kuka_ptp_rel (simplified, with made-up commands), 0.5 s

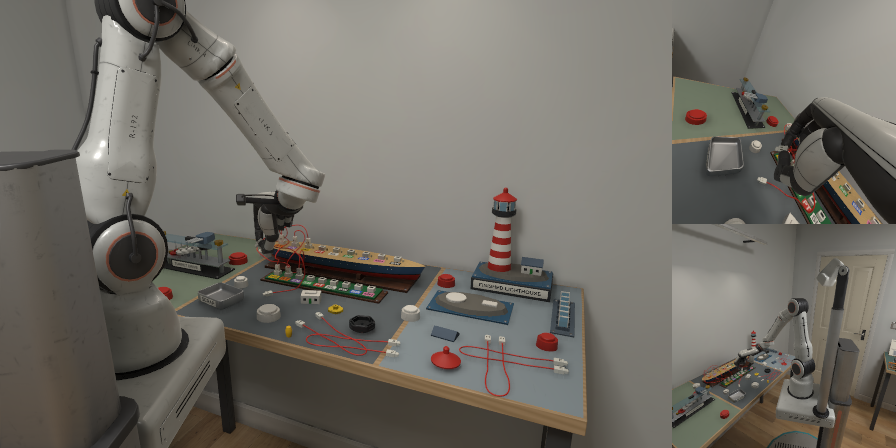R joints 40 7 135 -84 -62 72, 504 -97 147, 22 26 -94, 86 40 31, 0, tips 23 54 154, 26 80 156, 9 64 89, -14 62 79, -31 60 72. Torso joints 554. Base. Camera -574 -410 534, 95 11 -29, 11 -99 -2

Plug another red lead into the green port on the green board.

PTP_REL {A1 -0.19, A2 17.02, A3 -2.71, A4 -1.67, A5 1.55, A6 15.46}
GRIP(0.4)
